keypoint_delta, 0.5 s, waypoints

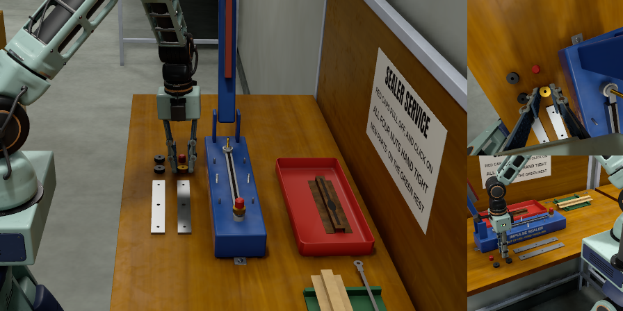R -87 780 1412, 6 100 -4, 100 -6 1, 25. Base. Camera 806, 2 47 88, 100 -4 0

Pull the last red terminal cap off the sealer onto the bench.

R500500500485501500515499500
